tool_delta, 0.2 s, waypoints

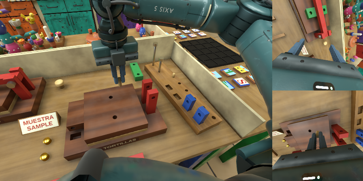R -53 262 310, 1 100 0, 96 -1 29, 10. L -405 182 244, -23 86 47, 27 -41 87, 86. Base. Head -16 46. Camera 412, 0 71 70, 100 0 0

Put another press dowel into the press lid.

R495462531501500500490 L500500500 B500500500 E502500
